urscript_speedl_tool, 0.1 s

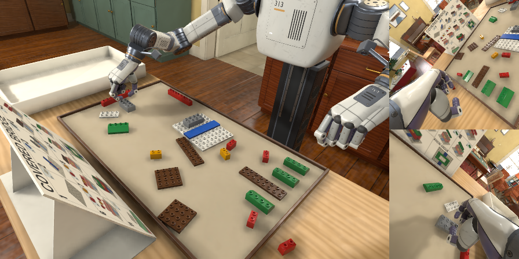R -235 473 831, 0 100 1, -74 0 -67, 10, tips 17 29 106, 18 65 108, 7 43 75, -10 40 66, -22 39 60. L 300 338 421, 0 100 0, 95 0 32, 14, tips 17 -27 106, 18 -67 108, 6 -43 74, -10 -40 66, -21 -39 59. Base. Camera 519, 2 59 81, 100 -3 0

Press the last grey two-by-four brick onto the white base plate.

speedl(in_tool([0.001, 0.000, 0.050, 0.00, 0.00, 0.00]), a=5) # right
rq_move(227) # right
set_thumb([0.000, 0.000, 0.000]) # right
set_index([0.000, 0.000, 0.000]) # right
set_middle([0.000, 0.000, 0.000]) # right
set_ring([0.000, 0.000, 0.000]) # right
set_little([0.000, 0.000, 0.000]) # right
speedl(in_tool([0.000, 0.000, 0.000, 0.00, 0.00, 0.00]), a=5) # left
rq_move(217) # left
set_thumb([0.000, 0.000, 0.000]) # left
set_index([0.000, 0.000, 0.000]) # left
set_middle([0.000, 0.000, 0.000]) # left
set_ring([0.000, 0.000, 0.000]) # left
set_little([0.000, 0.000, 0.000]) # left
set_base([0.000, 0.000, 0.00])
